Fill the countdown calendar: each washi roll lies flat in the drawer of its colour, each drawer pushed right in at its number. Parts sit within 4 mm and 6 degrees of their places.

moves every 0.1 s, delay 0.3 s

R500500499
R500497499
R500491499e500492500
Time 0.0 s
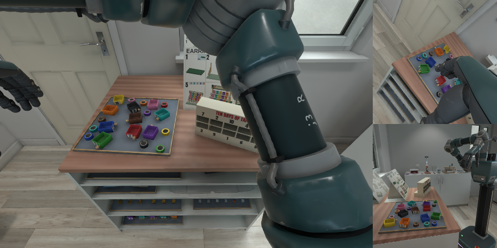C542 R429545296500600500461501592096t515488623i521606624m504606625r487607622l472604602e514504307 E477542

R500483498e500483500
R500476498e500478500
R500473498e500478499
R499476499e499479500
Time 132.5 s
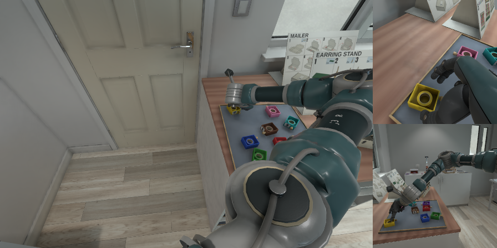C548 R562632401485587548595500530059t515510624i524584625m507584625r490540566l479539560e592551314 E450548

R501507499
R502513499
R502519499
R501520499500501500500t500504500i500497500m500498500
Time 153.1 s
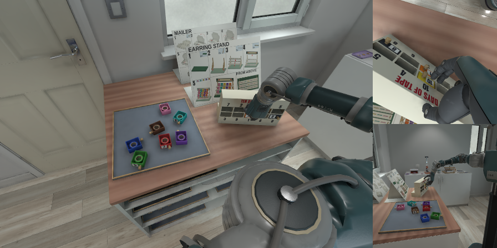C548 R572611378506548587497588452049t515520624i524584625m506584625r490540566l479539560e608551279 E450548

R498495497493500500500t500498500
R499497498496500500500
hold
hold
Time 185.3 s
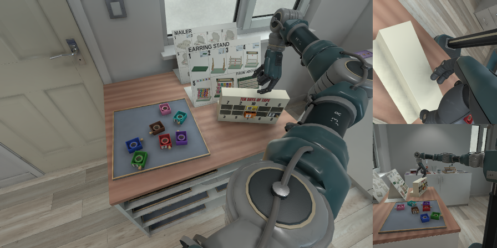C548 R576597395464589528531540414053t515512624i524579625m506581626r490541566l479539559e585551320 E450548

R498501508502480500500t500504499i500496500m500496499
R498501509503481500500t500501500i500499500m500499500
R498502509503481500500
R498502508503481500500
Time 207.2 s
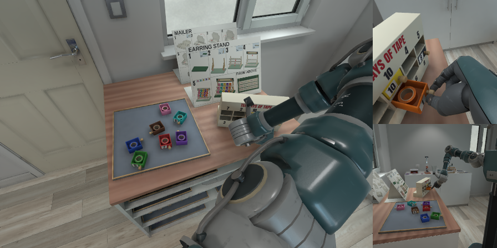C548 R574632358507577564599500488000t516538624i516558625m506545563r490542556l478542551e589532312 E450548

Rt500499500i500501500r500499500
Rt500499500i500501500r500499500
Rt500499500i500502500
Rt500499500i500502500
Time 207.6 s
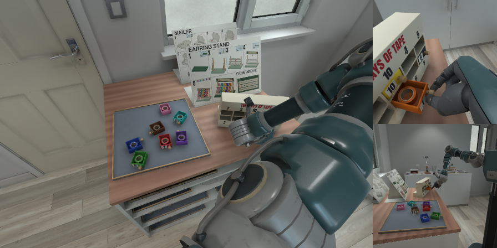C548 R575632358507577563599500488000t516538624i516559625m506545563r490543556l478542551e589532312 E450548

Rt500493500i500505500m500500502r500500501l500499501
Rt499491499i499506500m500501504r500498503
Rt499493500i499503500m500499505r500499506l501498505
Rt499497500m500498507r500499504l501499504
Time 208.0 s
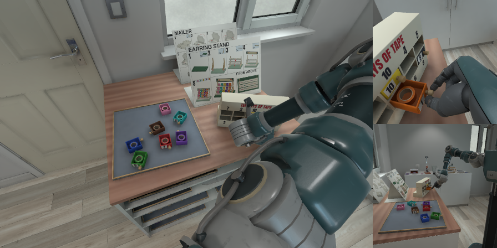C548 R575632358507577563599500488003t516535625i516561625m506545563r490542556l478542551e589532312 E450548

R499499499r500500503
R498496497m500500505r500500502l500500502
R498491495i500501500m500500502r500500502
R499485497i500501500m500500502r500500502l500500502
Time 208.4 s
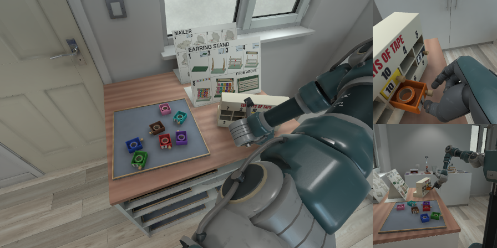C548 R575632358507577563599500488013t515527624i515566625m506544569r490540561l479540555e589532312 E450548

R500481500r500500502
R501481507r500500502l500500502
R501484513i500499500r500500502
R502490518l501500501
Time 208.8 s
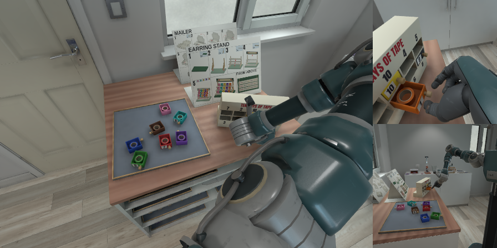C548 R574629357507577563599500488013t515527624i515567625m507543573r490540564l478540557e590529310 E450548

R502496519
R501499516
R500499509
R500499503
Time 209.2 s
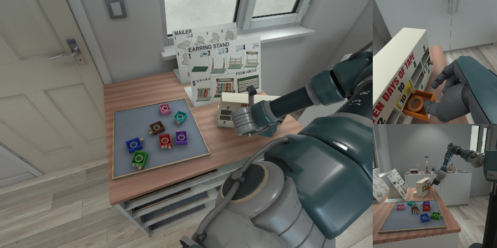C548 R575623362507577563599500488013t515527624i515567625m507543574r490540566l478539559e591526307 E450548

hold
hold
R500500501
R500501503
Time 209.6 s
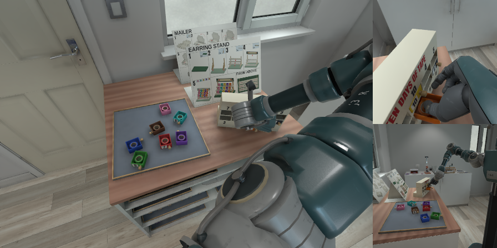C548 R575622367507577563599500488013t515527624i515566625m507543574r490540566l479540559e591526308 E450548

R500502506
R500502508t500503500i500497500
R500502507t500505500i500495500
R500501504t500505500i500495500
R499501501t500504500i501495500
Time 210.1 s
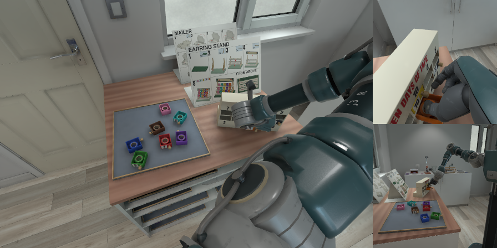C548 R576623368507577563599500488013t515527624i515566625m507543574r490540566l479540559e590527309 E450548

R499500500t500504500i501495500
Rt500504500i501495500
Rt500504500i500494500
R500499499t500504499i500495498
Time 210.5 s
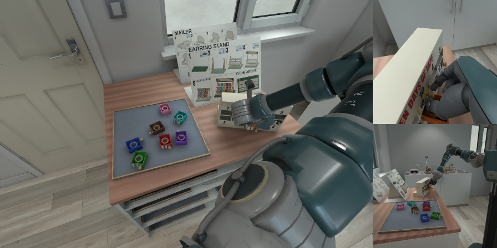C548 R576624371507577563599500488005t515532624i515561626m507543574r490540566l479540559e590528310 E450548

Rt502515495i503485494m500500498r500501498l500500499
Rt503525489i505476488m500500497r500500497l500500497
Rt503528488i505473487m500500497r500500497
Rm500500497r500500497l501500498
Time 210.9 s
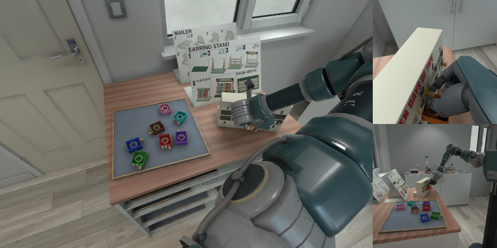C548 R576624371507577563599500488001t515534625i516557626m507543574r490540566l479540559e590528310 E450548

Rt503527488i505473487m500500497r500500497l501501498
Rm500500497r500500497l501501498
Rm500500497r500500497l500500498
Rm500500497r500501497l500500498
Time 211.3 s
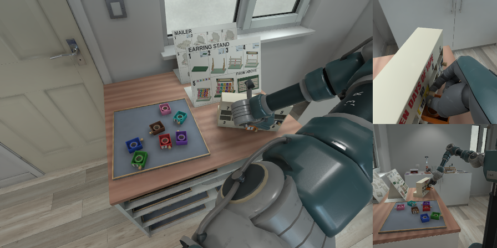C548 R576624371507577563599500488000t515536624i516556625m507544570r490540562l479540556e590528310 E450548

hold
R499499497m500500497r500501498l500501498
R499499496
R499500494
R499500493m500501499r499501499l500501499
R499499492
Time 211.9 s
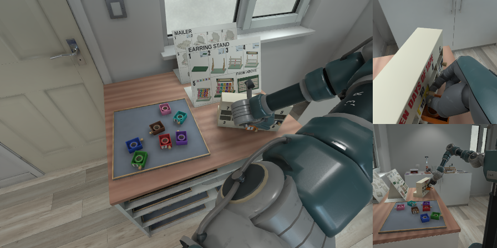C548 R576624371507577563599500488000t515536624i517556626m507544565r490541558l479541553e590528310 E450548

R499499493
R499500493r500501499
R498500493
R498499492
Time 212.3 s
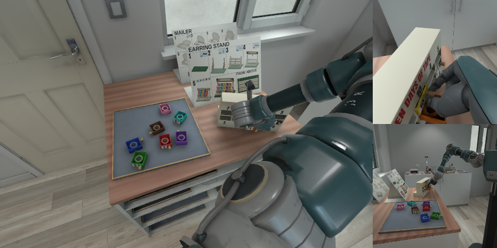C548 R576624369507577564599500488000t516536624i517556626m507545563r490542557l478542551e590528309 E450548

R499499492
R499500493
R499500493
R499500494
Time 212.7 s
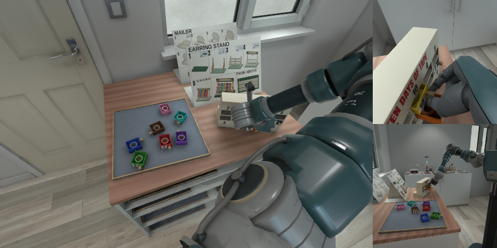C548 R575624367507577563599500488000t516536624i517556626m507545563r490543556l478542551e590527309 E450548

R499499495
R499499496
hold
hold
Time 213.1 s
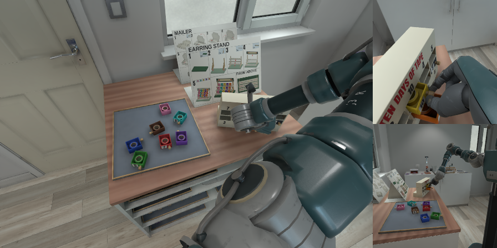C548 R575624365507577563599500488000t516536624i517556626m507545563r490543556l478542551e590527309 E450548

Rt501514495i502486494
Rt500501500i500499500
Rt500499500i500501500
Rt500499500i500501500
Rt500499499i500502499
Rt500498499
Rt499492500i499508500m500498503r500500503l501498502
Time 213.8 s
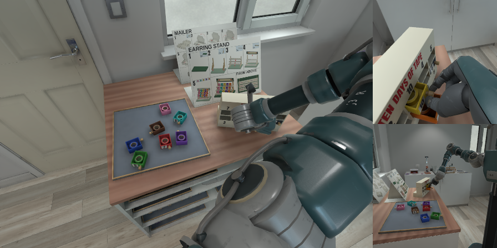C548 R575624365507577563599500488002t516534625i517558626m507545563r490543556l478542551e590527309 E450548

Rt499493500m500497505r500499504l500499503
Rt500496500i499505500m500499507r500498507l501498506
Rt500499500l500499504
R499499497m500500503r500500503
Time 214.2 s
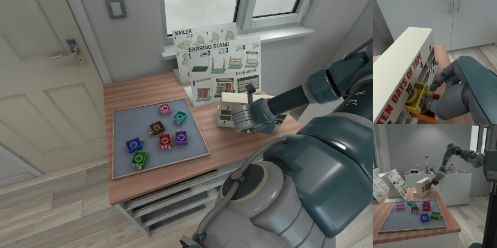C548 R575624365507577563599500488007t516531624i516562625m507544564r490542557l478542551e590527309 E450548

R499497493m500500502r500500502l500500502
R503495489m499500502r500500502e503496493
R510494486m499500502e504492489
R523496486m500500502r500500502l500500501e503486485
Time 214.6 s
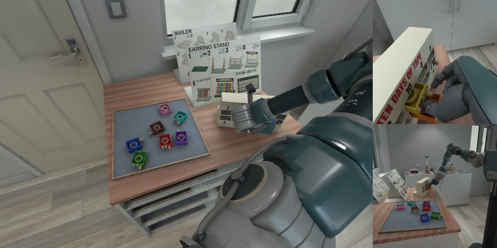C548 R575624365507577563599500488013t515527624i516567625m507543570r490541563l478540557e590527309 E450548

R540500489m500501502e502482483
R551503493e502482483
R556503494l501499501e501486485
R549505496500500499500e502492490
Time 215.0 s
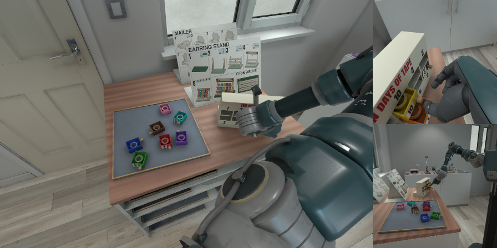C548 R580622360507577563599500488013t515527624i516567625m506542573r490541565l478540559e592523304 E450548

R536507499
R517510506
R499513512
R489513513
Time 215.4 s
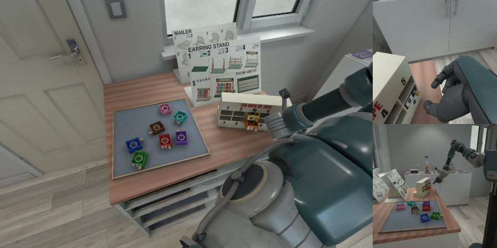C548 R601624358507577563599500489013t515527624i516567625m506543574r490541566l479539560e592516298 E450548

R488510510
R493505505
hold
hold
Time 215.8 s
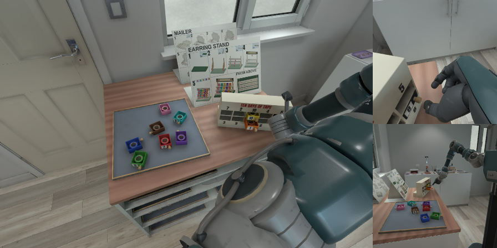C548 R604629362508577563599500489013t515527624i516567625m506543574r490541567l479539560e592521301 E450548

hold
R499500501
R499500502
R499501504
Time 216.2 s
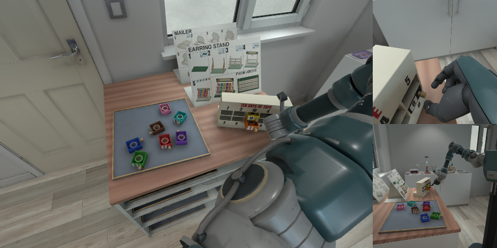C548 R603630363508577563599499488013t515527624i516567625m506543574r490541567l479539560e592522303 E450548

R500502506
R500503507
R499503507t500502500i500498500
R499502505t500504500i500496500
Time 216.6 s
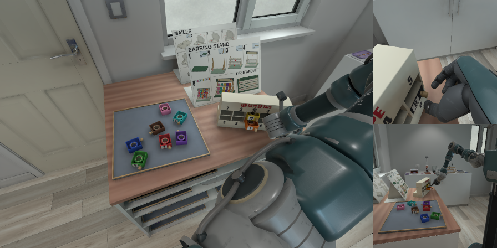C548 R603631365508577563599499489013t515527624i516567625m506543574r490541567l479539560e592523304 E450548

R499501503t500504500i500496500
Rt500504500i500495500
Rt500503500i500495500
Rt499503500i500495500
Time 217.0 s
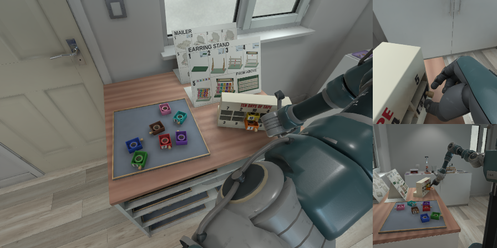C548 R603632367508577563599499488010t515529624i516564625m506543574r490541567l479539560e592525305 E450548

Rt499503500i500495500
Rt500504500i501495500
Rt500502500i500500499
Rt501509497i502489496m500500499r500500498l500500499
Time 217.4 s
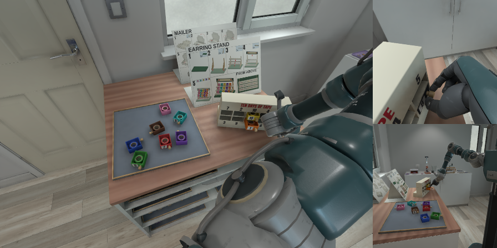C548 R603632368508577563599499488003t515533624i516559626m506543574r490541567l479539560e592525306 E450548

Rt502519492i503479491m500500497r500500497l500500497
Rt503527488i505472487r500500497l501500497
Rt503526489m500500497r500500497l501501497
Rm500500497r500500497l501501497
Rm500500497r500500497
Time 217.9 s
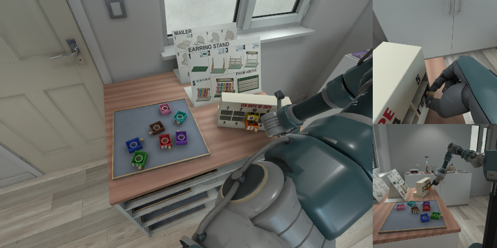C548 R603632367508577563599499488000t515535624i516557625m506543573r490541565l479539559e592525305 E450548

Rm500500497r500500497l500500498
R498498500
Rm500500497r500501497l500500498
hold
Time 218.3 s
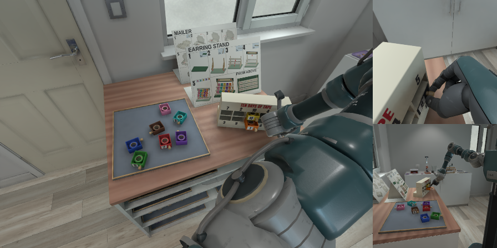C548 R603632367508577563599499488000t515536624i517556625m506544569r490540561l479540555e591525306 E450548

Rm500500497r500501498l500501498
Rt502519493i503480492m500500497r500501498
Rt503522491i504477489m500501498l500501499
R499499499t503524489i504474487r499501499l500501499
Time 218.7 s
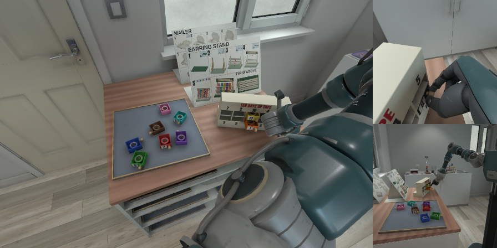C548 R603632368508577563599499488000t515536624i517556625m506544566r490541558l479540552e591525305 E450548

R499499498t503525489i504473486m500501499r499501499
R498499496t503523490i504476488l500501500
R498499495t502516494i503483493
R498499495t502518494i503481492
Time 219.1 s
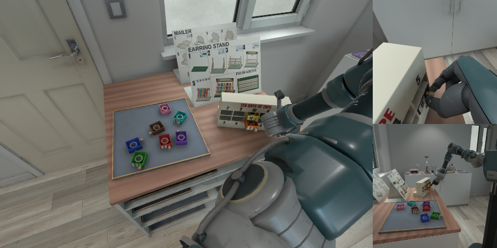C548 R603632367508577563599499488000t515536624i516556625m506545563r490542556l478541551e591525305 E450548

R498499495t501520492i502478490
R498498497t499523490i498475487
Rt498527487i496475486
Rt502527488
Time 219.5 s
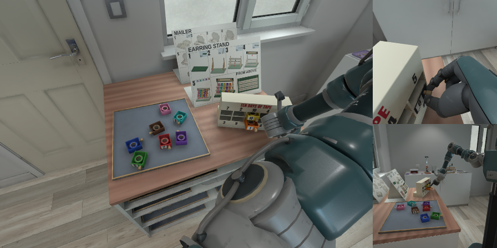C548 R603632366508577563599499488000t520535624i525555626m506545562r490543556l478542551e591524305 E450548

Ri503475487
hold
Rt502520492i502482492
R499499498t501512496i501490496r500501499l500500499
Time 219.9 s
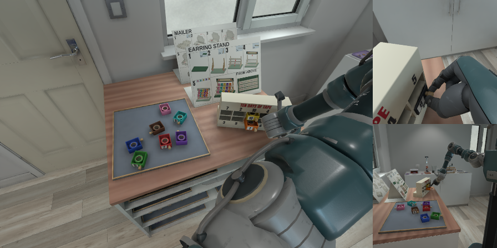C548 R602632366508577563599499488000t516535624i518555625m506545562r490543556l478542551e592524305 E450548

Rt502512496
R499499497
R499499495l501500501
R499499494t502514495i502487495r500500501
R498499494t502516494i503485494
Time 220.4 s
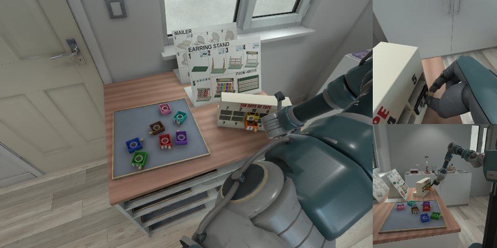C548 R602632366508577563599499489001t516535624i516556625m506545562r490543555l478542550e592524305 E450548

R498500494t502519493i503482493
R498500494t503522491i504479491
R498499494t503524490i505477489
R498499494t503527488i505475487
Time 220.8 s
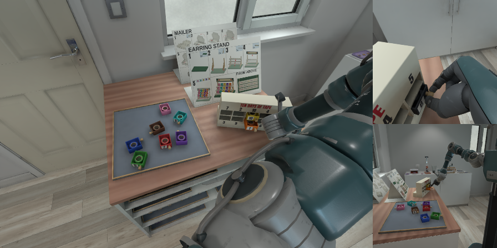C548 R602632364508577563599499488000t516535624i516556625m506545562r490543556l478542551e592524304 E450548

R498499495
R498499496
R499499497
hold
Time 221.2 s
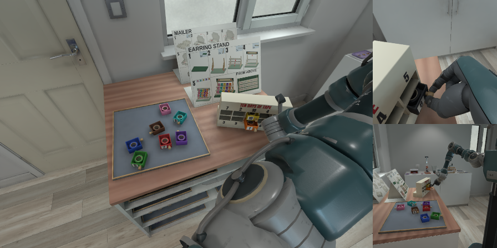C548 R602632362508577563599499488000t516535624i516555625m506545562r490543556l478542551e592524304 E450548

hold
hold
hold
R499499498t502520492i503482492
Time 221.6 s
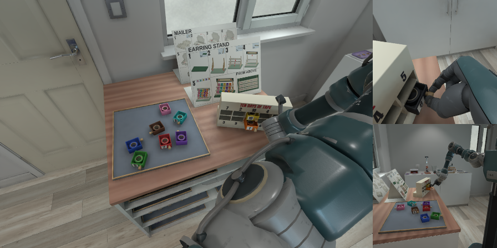C548 R602632361508577563599499488000t516535624i517555625m506545562r490543556l478542551e592523304 E450548

R498499496t501512496i501490496r500500499
R498499494t501513496i502488496
R499499494500501500500t502516494i503485494
R499500494t501519493i503482493
R498500494t502522491i503479490
R498499493t502524490i504477489
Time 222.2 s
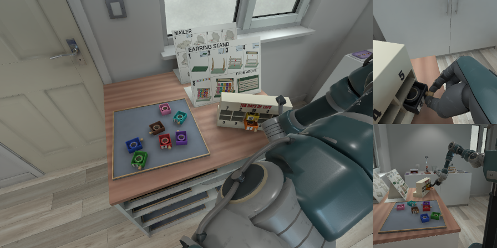C548 R601632360508577563599499488000t516535624i516556625m506545562r490543556l478542551e592523304 E450548

R498499493t503527488i505475487
R498499494
R498499494
R499499494i505476488
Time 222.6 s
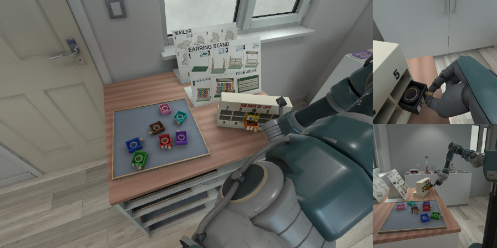C548 R601632358508577563599499487000t516535624i517555625m506545562r490543556l478542551e592523303 E450548

R498500494
R498500494
R499499495
hold
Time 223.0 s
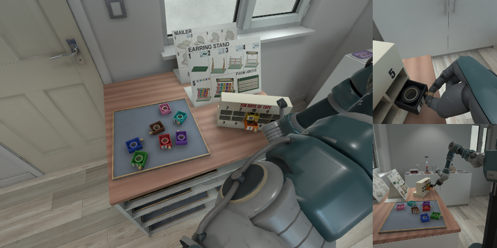C548 R601632356508577563599499488000t516535624i516555625m506545562r490543556l478542551e592522303 E450548

R499499498
hold
hold
Rt501514495i502487495
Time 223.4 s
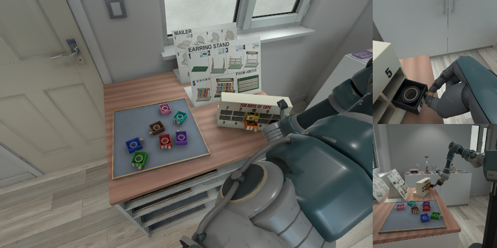C548 R601632355508577563599499487000t516535624i516555625m506545562r490543556l478542551e592522303 E450548

Rt499500500i500499500
Rt500499500i500501500
Rt500499500i500501500
Rt501499499i500502499
Rt500498500
Rt500493500i499509500m500499504r500498504l501498502
Rt499495500l500499502
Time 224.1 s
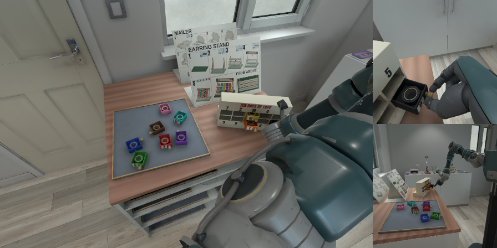C548 R601632355508577563599499488004t516533624i516557625m506545562r490543556l478542551e592522303 E450548

Rt499497500m500499508r500498507l500498505
Rm500500505r500500504
R499498499m500500503r500500504
R499496498m500500502l500500502
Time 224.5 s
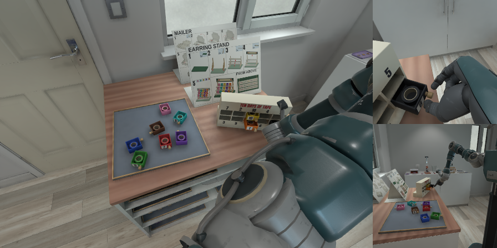C548 R601632355508577563599499488013t516527624i515565625m506544566r490541559l478541553e592522303 E450548

R499492497m500500502r500500502
R499488496m500500502r500500502l501500502
R499485495m500500502
R498484495m500500502r500499501
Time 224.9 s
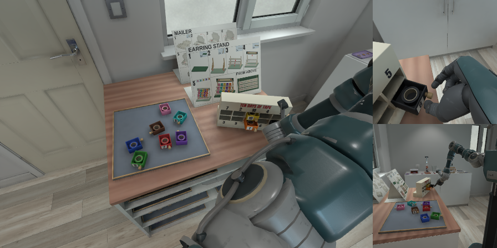C548 R601631354508577563599499488013t515527624i515567625m507543571r490541564l478540557e592521302 E450548

R498486496l500500501
R499490497e502494491
R499494498
hold
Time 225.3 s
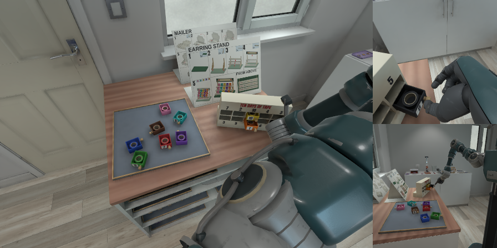C548 R600625353508577563599499487013t515527624i515567625m507543573r490540566l479539559e592517299 E450548

R499499500
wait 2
Rt500499501i500502501m500500502
Rt500491502i500511502m499501510
Rt500477502i502524502m498514535
